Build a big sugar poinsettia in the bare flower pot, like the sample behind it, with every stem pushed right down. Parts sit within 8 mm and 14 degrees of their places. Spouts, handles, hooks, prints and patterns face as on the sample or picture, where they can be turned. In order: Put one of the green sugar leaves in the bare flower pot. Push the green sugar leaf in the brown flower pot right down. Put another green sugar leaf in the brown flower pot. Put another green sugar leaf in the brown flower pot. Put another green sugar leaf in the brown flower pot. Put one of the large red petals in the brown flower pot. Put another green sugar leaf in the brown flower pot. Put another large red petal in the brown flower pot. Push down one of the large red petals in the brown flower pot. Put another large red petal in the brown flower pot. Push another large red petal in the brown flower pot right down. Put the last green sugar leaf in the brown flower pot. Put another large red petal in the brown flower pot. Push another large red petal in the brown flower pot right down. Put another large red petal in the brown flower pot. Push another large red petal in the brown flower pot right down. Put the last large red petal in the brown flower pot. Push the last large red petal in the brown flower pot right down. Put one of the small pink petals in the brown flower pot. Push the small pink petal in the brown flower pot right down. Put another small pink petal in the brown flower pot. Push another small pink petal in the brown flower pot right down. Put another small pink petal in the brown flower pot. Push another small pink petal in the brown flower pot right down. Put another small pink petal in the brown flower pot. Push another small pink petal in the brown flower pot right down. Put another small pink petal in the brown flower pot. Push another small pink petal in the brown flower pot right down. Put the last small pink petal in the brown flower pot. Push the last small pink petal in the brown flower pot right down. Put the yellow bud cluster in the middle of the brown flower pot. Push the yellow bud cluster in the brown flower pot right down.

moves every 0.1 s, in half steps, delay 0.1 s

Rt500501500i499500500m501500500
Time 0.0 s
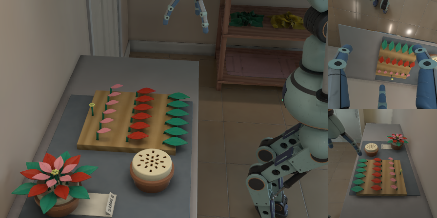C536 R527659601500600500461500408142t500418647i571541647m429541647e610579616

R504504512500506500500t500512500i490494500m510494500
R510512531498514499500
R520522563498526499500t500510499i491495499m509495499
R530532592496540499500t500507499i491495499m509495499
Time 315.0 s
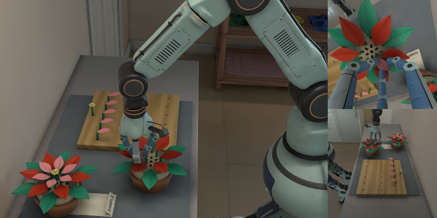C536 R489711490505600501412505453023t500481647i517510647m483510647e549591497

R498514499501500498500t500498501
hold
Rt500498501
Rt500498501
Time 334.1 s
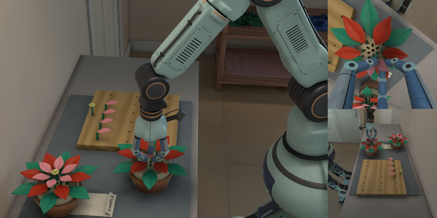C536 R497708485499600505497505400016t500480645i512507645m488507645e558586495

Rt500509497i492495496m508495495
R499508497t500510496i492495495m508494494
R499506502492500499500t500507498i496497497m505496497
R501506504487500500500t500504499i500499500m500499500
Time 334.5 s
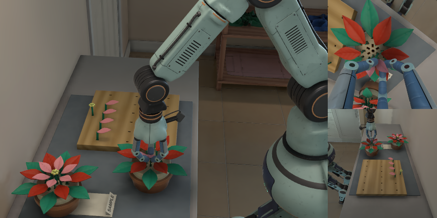C536 R497709485500600507497507400011t500480645i508506643m491506643e557586494

hold
R499504497497500501500
hold
Rt500502500i501499500
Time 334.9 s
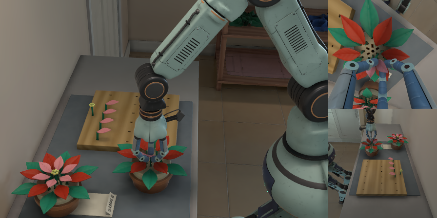C536 R497709485500600503497503400012t500481645i509506644m490507644e557586496

Rt500501500i502500500m499499500
Rm498500500
Rt500500501
R501502498492500499500t500500501i499500500m500499500
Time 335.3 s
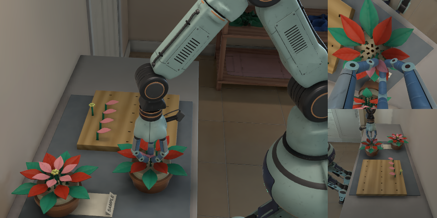C536 R497709485500600503497503400014t500482645i511507644m489508645e557586496

R500500500487500500500t500498500i499500500m501500500
R500500500491500501500i499500500
Ri500499499m501500499
hold
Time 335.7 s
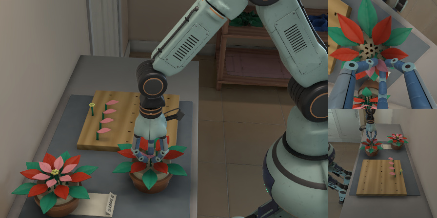C536 R497709485500600497497497400016t500480645i511507645m488508645e557586497

R499502497m501499499
R499502497500500500500i499500499
R501504498503500499500t500500501
hold
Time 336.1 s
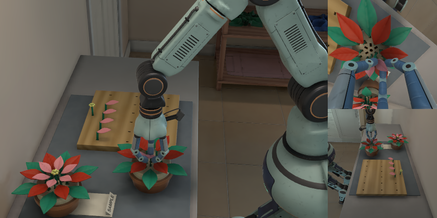C536 R497709484500600498497498400017t500480645i512508645m488508645e557586497

R501504498i499499500
Rm502498499
hold
Ri498498499m502498498
hold
Ri506504499m494504499
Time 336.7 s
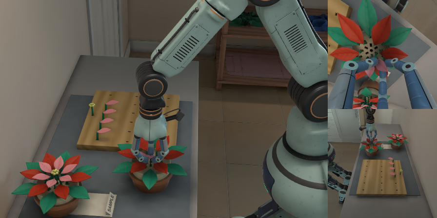C536 R497709484500600499497499400017t500480645i511508645m488508645e557586496

Rm494503499
Rm494503499
Ri505503500m495503500
Ri502501501m498501501
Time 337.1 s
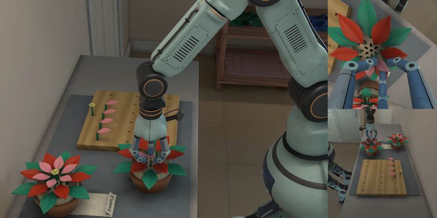C536 R497709484500600499497499400024t500480645i516511644m483511643e557586496

hold
Rm501500501
Ri499499500
hold
Rt500499500
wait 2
R499506502491500501500
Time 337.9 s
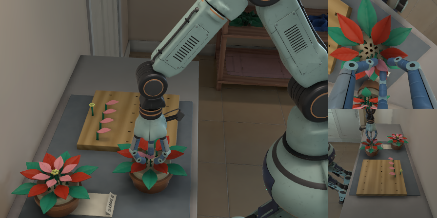C536 R497709484500600499497499400026t500480645i518511645m482512645e557586496

R500506506487500502500
Rt500499501
R502508501498500499500
R500510494507500498500
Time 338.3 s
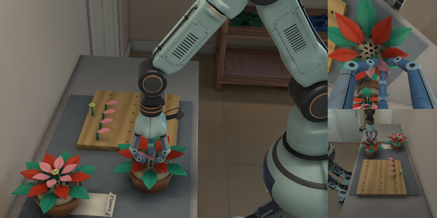C536 R497709485499600493497493400025t500482644i518511645m482512645e557586498

R502512490511500498500
R501512492509500499500
R501510498502500501500
R500510506492500499500
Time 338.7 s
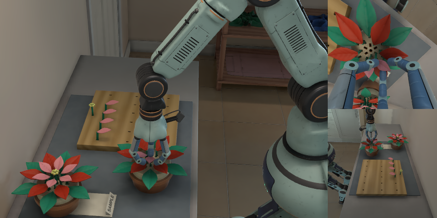C536 R497710484500600499497499400024t500483643i518511645m482512645e557586496

R501508509485500499500
R502510507m500499500
R501510503
R501512496504500499500m501498499
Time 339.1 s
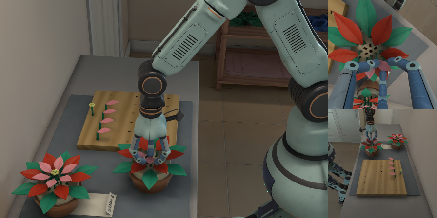C536 R497710485499600493497493400023t500485642i518512645m481513645e557586498

R501514492511500500500m502498499
Ri499499500m503498499
R500512500498500499500i498499500
Rm503499499
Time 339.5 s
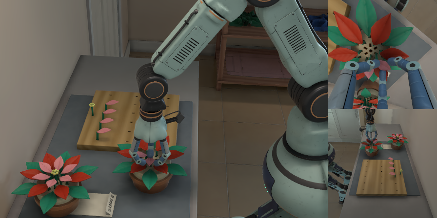C536 R497711484499600499497499400023t500485642i518511645m482511645e556586496

Ri498499499
Rm503499499
Ri498498498
hold
R502502501
R501496498501500498500
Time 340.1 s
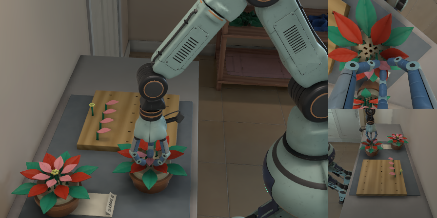C536 R496711484499600497497497400022t500486641i518511644m483512645e556586496

R501492492509500499500i500501501m499500500
R501492485517500500500m498501500
R500494483519500501500i500502502m497502501
R498498487515500499500i500500501m499500501
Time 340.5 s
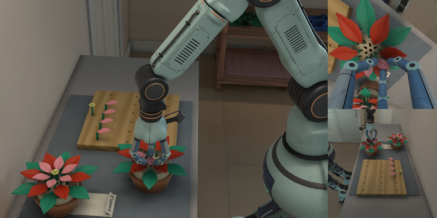C536 R497709483500600504497504400026t500480645i518511645m482512644e557586495

R498500493509500499500
Rm501498501
Ri500499501
Rm501499501
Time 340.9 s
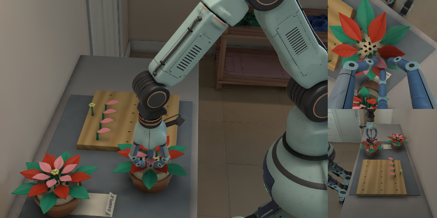C536 R497709481500599511497511401027t500480645i518511646m481512646e556587492

Rt500501502i498498501m502498501
R499502502503500499500t500502500i494496497m506497498
Rt500501501i499499500m502499500
R499502502503500499500t500505498i492495496m508495496
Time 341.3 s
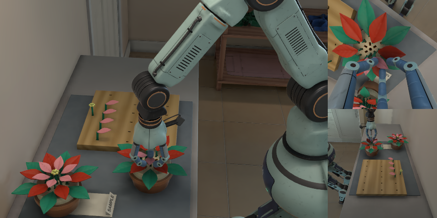C536 R497709482500599512497512401021t500481646i515509646m485509646e556587492

Rt500510496i486492493m514492493
Rt500499501i502501501m498501501
hold
Rt500495503i505504502m496504502
